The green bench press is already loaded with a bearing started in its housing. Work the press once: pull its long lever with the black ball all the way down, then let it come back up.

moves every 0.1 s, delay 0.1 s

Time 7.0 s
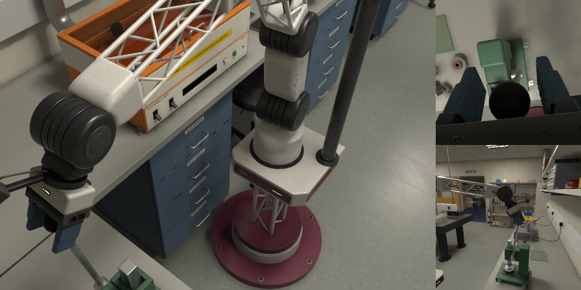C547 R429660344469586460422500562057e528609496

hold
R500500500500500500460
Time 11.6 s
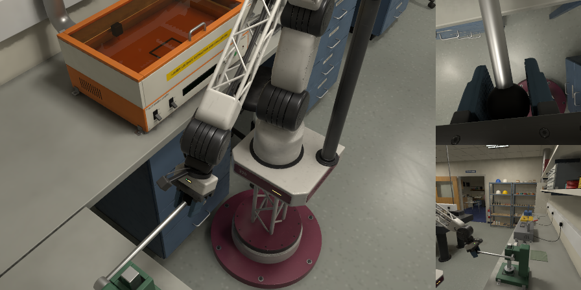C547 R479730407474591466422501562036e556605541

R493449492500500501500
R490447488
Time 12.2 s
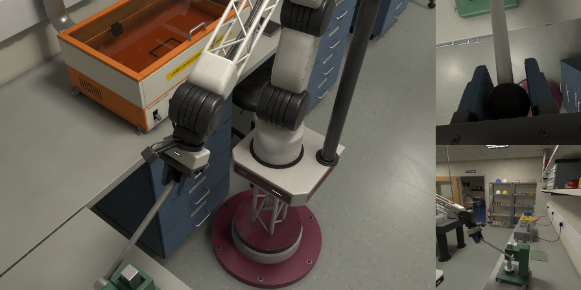C547 R474699400473590466422500562036e559603547

R478456473499500501500
R476459470498500501500
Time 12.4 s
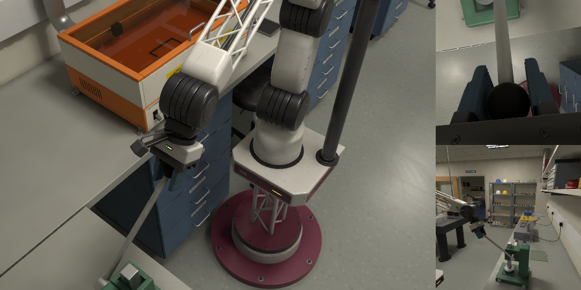C547 R470690396473590466422500562036e558602544

R474462467
R472465465498500501500
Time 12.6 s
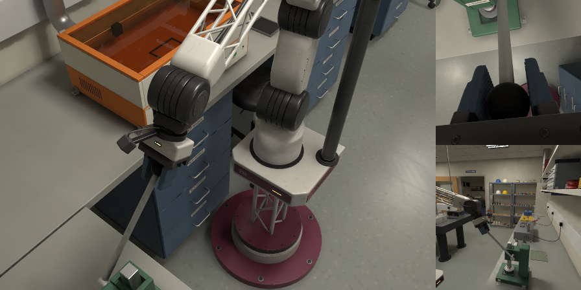C547 R465682390472589465422500562036e556602541

R471469463
R469473461498500502500
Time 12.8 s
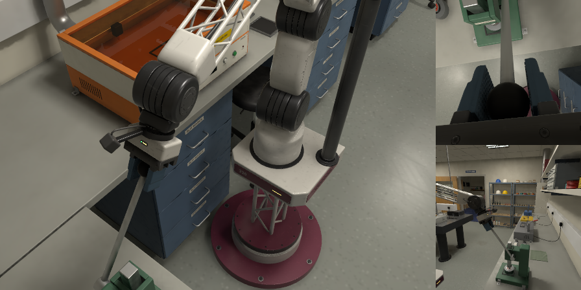C547 R460674383472589464421500562036e553601535

R468476460
R467480458
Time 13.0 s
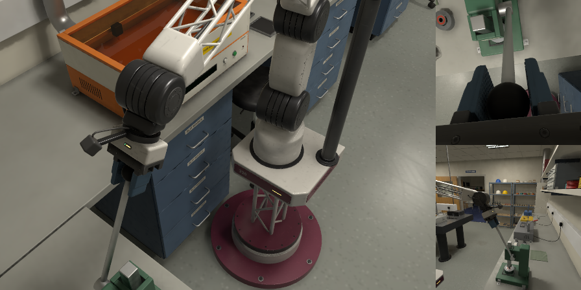C547 R454669375471589463421500562036e549602528

R466484457498500502500
R466488456
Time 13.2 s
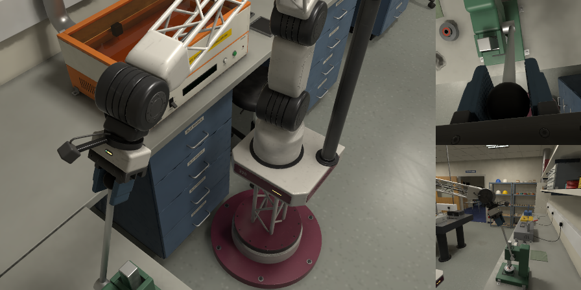C547 R447665367471588463421500562036e544602520

R466492457498500502500
R469496461
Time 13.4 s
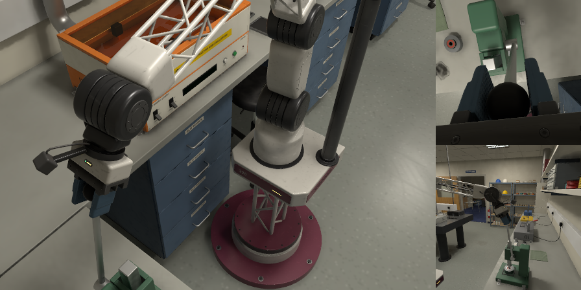C547 R440662358470588462421500562036e538604512

R474499466498500501500
R480501475
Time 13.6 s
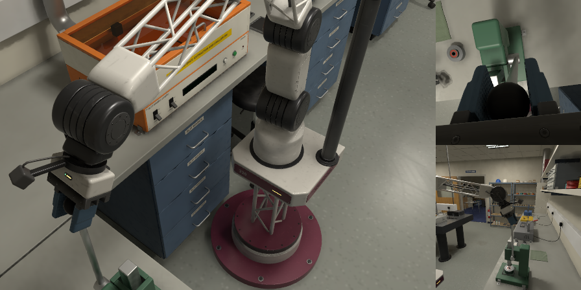C547 R435661351470587462421500562036e533606504

R486501482
R492501490499500501500
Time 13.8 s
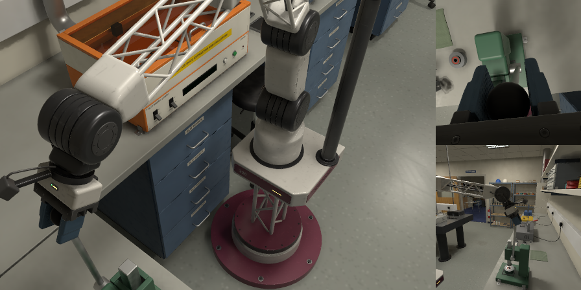C547 R431662346469587461421500562036e530608499

hold
hold
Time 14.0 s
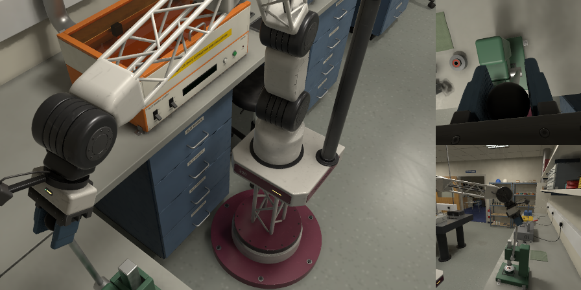C547 R430662345469587461421500562036e528609497

hold
R500500500500500500500
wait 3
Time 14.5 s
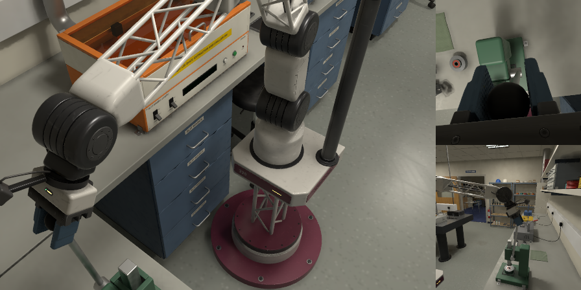C547 R430662345469586460421500562036e528609497

R500500500500500500524
hold
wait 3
